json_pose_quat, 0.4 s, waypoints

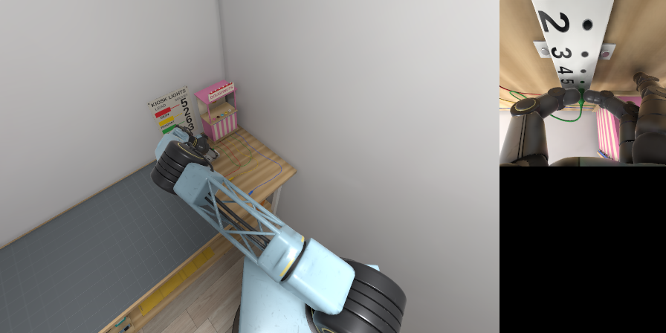R 815 475 33, 43 -36 -83, 69 72 4, 4, tips 0 -16 159, 30 94 176, 0 11 161, -30 95 176. Camera 15 209 968, 60 4 -80, 7 -100 0
{"arm": {"position": [0.815, 0.475, 0.033], "rotation": [0.278, 0.360, 0.886, -0.092], "gripper": 0.004, "thumb": [0.000, -0.016, 0.159], "index": [0.030, 0.094, 0.176], "middle": [0.000, 0.011, 0.161], "ring": [-0.030, 0.095, 0.176]}}

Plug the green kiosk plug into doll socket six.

{"arm": {"position": [0.815, 0.475, 0.034], "rotation": [0.280, 0.361, 0.885, -0.093], "thumb": [0.000, -0.017, 0.159], "index": [0.030, 0.093, 0.176], "middle": [0.000, 0.012, 0.161], "ring": [-0.030, 0.094, 0.177]}}
